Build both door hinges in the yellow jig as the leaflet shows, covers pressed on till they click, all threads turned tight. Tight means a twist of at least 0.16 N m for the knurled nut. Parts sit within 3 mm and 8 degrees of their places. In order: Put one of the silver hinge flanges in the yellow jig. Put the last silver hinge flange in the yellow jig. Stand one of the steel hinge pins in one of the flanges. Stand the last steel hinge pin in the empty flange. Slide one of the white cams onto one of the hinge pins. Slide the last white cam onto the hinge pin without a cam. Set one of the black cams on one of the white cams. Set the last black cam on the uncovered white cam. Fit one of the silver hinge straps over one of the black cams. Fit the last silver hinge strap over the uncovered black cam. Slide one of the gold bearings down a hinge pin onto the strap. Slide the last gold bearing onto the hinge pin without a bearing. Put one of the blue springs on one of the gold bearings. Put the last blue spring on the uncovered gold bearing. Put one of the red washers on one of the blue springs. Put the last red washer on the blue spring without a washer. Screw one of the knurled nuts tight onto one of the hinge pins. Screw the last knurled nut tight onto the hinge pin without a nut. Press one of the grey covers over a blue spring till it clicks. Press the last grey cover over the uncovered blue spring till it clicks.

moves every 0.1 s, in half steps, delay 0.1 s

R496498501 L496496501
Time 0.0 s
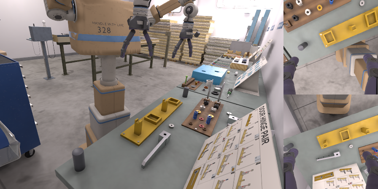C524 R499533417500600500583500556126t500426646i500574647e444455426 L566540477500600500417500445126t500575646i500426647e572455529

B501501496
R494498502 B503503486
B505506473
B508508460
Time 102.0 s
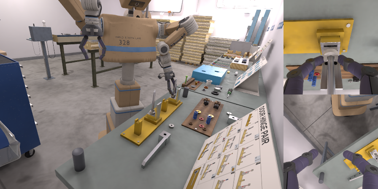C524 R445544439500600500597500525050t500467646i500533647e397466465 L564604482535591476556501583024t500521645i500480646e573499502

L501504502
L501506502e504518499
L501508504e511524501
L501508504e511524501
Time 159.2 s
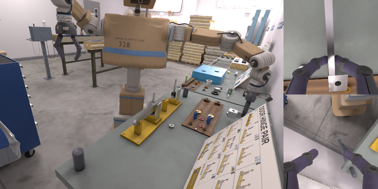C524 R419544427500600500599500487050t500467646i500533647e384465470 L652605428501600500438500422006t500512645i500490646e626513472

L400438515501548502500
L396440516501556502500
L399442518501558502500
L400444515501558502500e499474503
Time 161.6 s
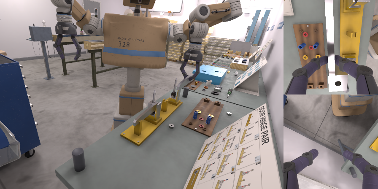C524 R419544427500600500599500487050t500467646i500533647e384465470 L569563440500600500418500557006t500512645i500490646e613478467

hold
hold
hold
B496500500
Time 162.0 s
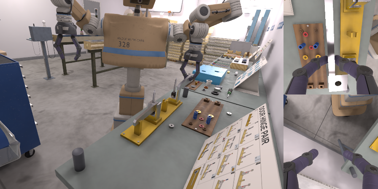C524 R419544427500600500599500487050t500467646i500533647e384465470 L569563440500600500418500557006t500512645i500490646e613478467

B485499500
B469498500
B456496500
B446496500
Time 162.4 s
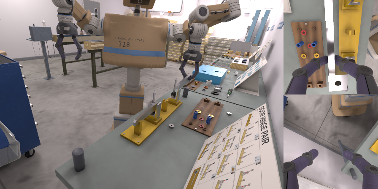C524 R419545432500600501599500487050t500467646i500533647e384465476 L569564445500600500418500557006t500512645i500490646e613478474

B443496500
B448496500
B457496500
B470497500
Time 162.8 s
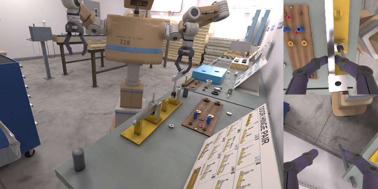C524 R417544457500600499599500487050t500467646i500533647e383465498 L567563470500600499418500557006t500512645i500490646e611478496

B486499500
hold
hold
hold
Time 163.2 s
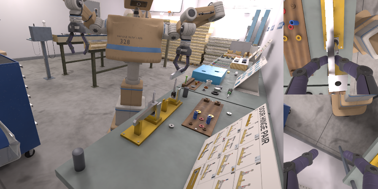C524 R417544464500600500599500487050t500467646i500533647e383465506 L567563477500600500418500557006t500512645i500490646e610478504

hold
hold
hold
hold
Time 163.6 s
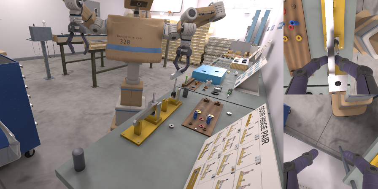C524 R417544464500600500599500487050t500467646i500533647e382465506 L567563477500600500418500557006t500512645i500490646e611478504

hold
hold
hold
L491494497
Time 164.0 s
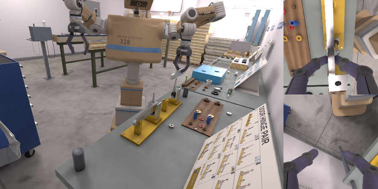C524 R417544464500600500599500487050t500467646i500533647e382465506 L567563476500600500418500557006t500512645i500490646e611478504

L481498487
L475502481502502499500
L472502479
L476502483
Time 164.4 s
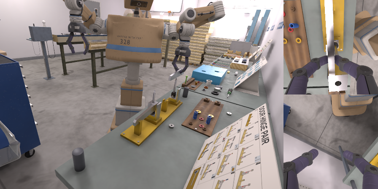C524 R417544464500600500599500487050t500467646i500533647e382465506 L563565473500600501418500558006t500512645i500490646e606477499

L481502487499500498500
L487506492
L492510496
L497514499
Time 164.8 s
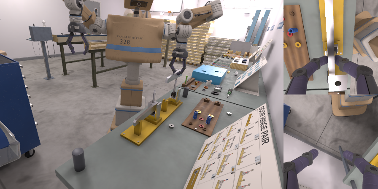C524 R417544464500600500599500487050t500467646i500533647e382465506 L560567470501600501418501558006t500512645i500490646e603478496

L499516503
L499516504
L499518504
L499518503
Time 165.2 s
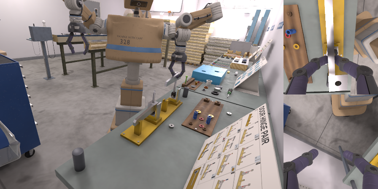C524 R417544464500600500599500487050t500467646i500533647e382465506 L560571470501600501418501558006t500512645i500490646e602481493

L499518503
L501522502
L501528502
L498538501
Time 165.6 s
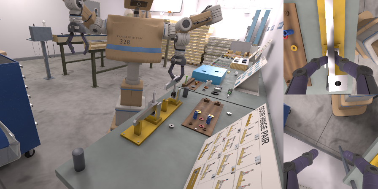C524 R417544464500600500599500487050t500467646i500533647e382465506 L560577470501600501418501558006t500512645i500490646e602484491

L498546501
L499546503e493526483
L499542503e493526485
L501534502e496524489
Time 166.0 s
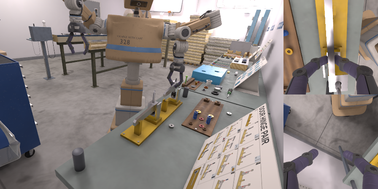C524 R417544464500600500599500487050t500467646i500533647e382465506 L560587469501600501418501558006t500512645i500490646e601490488

L499520503e498518492
L499508504e494506495
hold
hold
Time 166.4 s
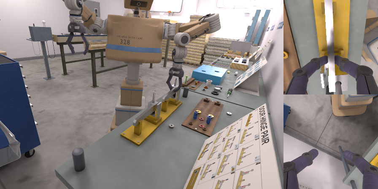C524 R417544464500600500599500487050t500467646i500533647e382465506 L560594470501600501418501558006t500512645i500490646e600494486

hold
hold
hold
L500492500
L500490500
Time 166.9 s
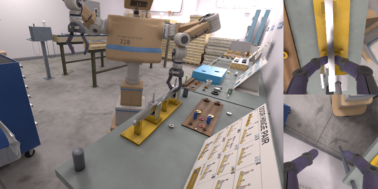C524 R417544464500600500599500487050t500467646i500533647e382465506 L560594470501600501418501558006t500512645i500490646e600494486

Lt500478488i500529483
hold
hold
L499494503500502500500
L499498504502504499500
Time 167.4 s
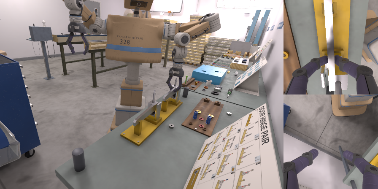C524 R417544464500600500599500487050t500467646i500533647e382465506 L560594469501600501418501558006t500512645i500490646e600494486

L499500504
L499500503
L499500503
L501502502
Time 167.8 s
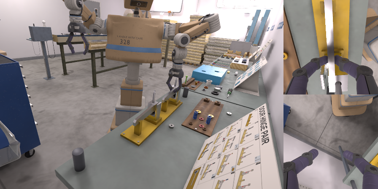C524 R417544464500600500599500487050t500467646i500533647e382465506 L560595470502600502419500559006t500512645i500490646e600495486

L501502502
L501504504
L499504504
hold
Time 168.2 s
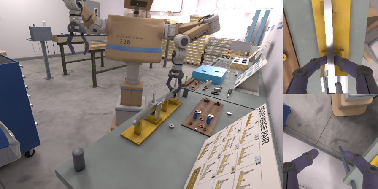C524 R417544464500600500599500487050t500467646i500533647e382465506 L560596469501600501419500559006t500511645i500489646e599496485

hold
hold
hold
L501496502t500484492i500523488
Lt500494498i500508497
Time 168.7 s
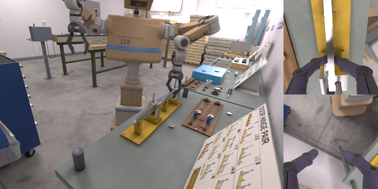C524 R417544464500600500599500487050t500467646i500533647e382465506 L560598470502600502419500559006t500512645i500489646e599496485

Lt500501500i500499500
Lt500503500i500497500
Lt500505500i500495500
Lt500508500i500491500
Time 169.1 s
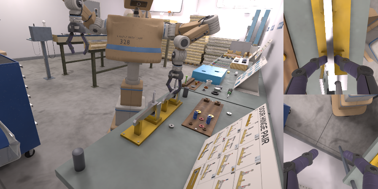C524 R417544464500600500599500487050t500467646i500533647e382465506 L560598470502600501419500559010t500514645i500487647e599496485

L499498503
Li500495500
L499496503t500501501
L501482502
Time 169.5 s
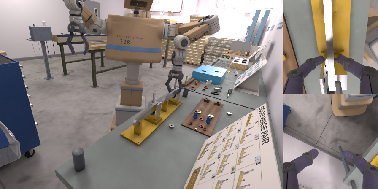C524 R417544464500600500599500487050t500467646i500533647e382465506 L560598470502600502419500559026t500522645i500479646e599496485

L501466502
L501452502
L501448502500498500500
L504454501500486500500
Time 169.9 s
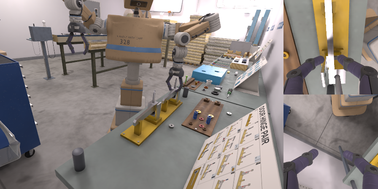C524 R417544464500600500599500487050t500467646i500533647e382465506 L560592469501600501419500559026t500521646i500479646e600493487

L510464499500470500500
L521472493499446498500
L530476488499424498500
L536480487499410498500e520496517
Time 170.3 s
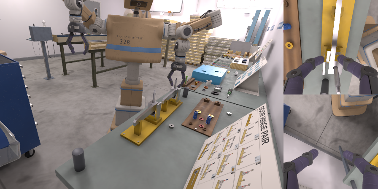C524 R416544464500600500599500487050t500467646i500533647e382465506 L562584468501600501408501540026t500521646i500479646e603489490

L538482486497412499500e518496517
L536484488497438499500
L530488490500470500500
L517492495500490500500
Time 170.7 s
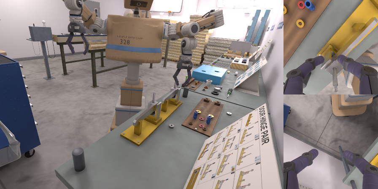C524 R417544464500600500599500487050t500467646i500533647e382465506 L570581465501600501401501483026t500521646i500479646e608488494

hold
L499498503499500498500
L499498503
hold
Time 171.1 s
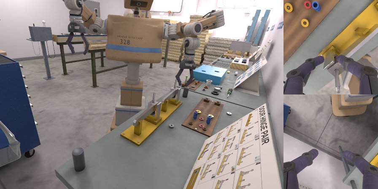C524 R417544464500600500599500487050t500467646i500533647e382465506 L572580464501600501402501479026t500521646i500479646e609489495

Li500499500
Lt500508502i500492502
Lt500522505i500475505
Lt500538503i500463503
Lt500541499i500455498
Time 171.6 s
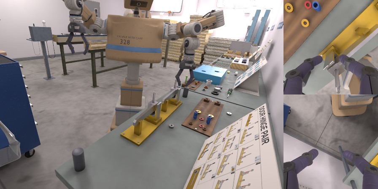C524 R417544464500600500599500487050t500467646i500533647e382465506 L572580464501600501402501479041t500529649i500472649e609489495

Lt500531496i500467496
Lt500517496
Lt500509497i500493498
hold
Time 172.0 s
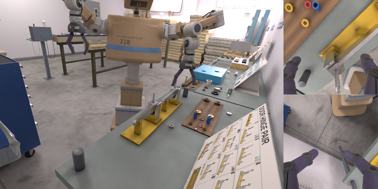C524 R417544464500600500599500487050t500467646i500533647e382465506 L572580464501600501402501479126t500571647i500428648e609489495

hold
L504500501500496500500t500495500i500505499
L510504499500492500500t500487500i500511499
L513508496500488500500t500487500i500511499
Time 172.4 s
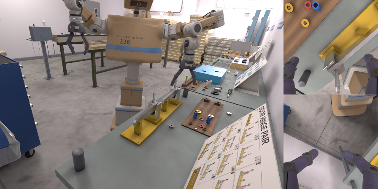C524 R417544464500600500599500487050t500467646i500533647e382465506 L572580464501600501403501478126t500574646i500428647e609489495

L517510495500484500500t500490500i500511500
L519512494498478501500t500493500i500512500
L523514493498474501500t500495500i500513500
L525516492499470498500t500495500i500512500
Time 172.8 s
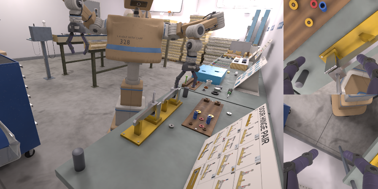C524 R417544464500600500599500487050t500467646i500533647e382465506 L576583463501600501406501467101t500560646i500442647e611491496

L527518492499464498500t500494500i500512497
L527518492498462501500t500493500i500512492
L527516492498460501500t500492500i500513487
L525516492498460501500t500492499i500512487
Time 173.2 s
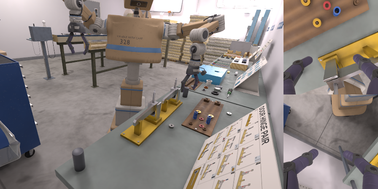C524 R417544464500600500599500487050t500467646i500533647e382465506 L581587460500600501417501444078t500552646i500458644e613494497

L522518491499460498500t500491496i500511491
L523518493499460498500t500491493i500503496
L525518492497460499500t500491490i500502499
L525518492498460501500t500488487i500502499e502510499
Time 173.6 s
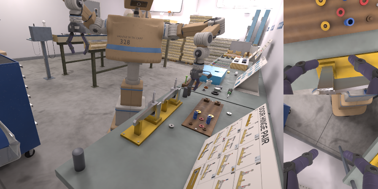C524 R417544464500600500599500487050t500467646i500533647e382465506 L587591458500600501437501423054t500541643i500471631e614498497

L525518492500460500500t500490490
L522518491500460500500t500493496
L523520493497462499500t500502505i500507498
L522520491497466499500t500506504i500501500
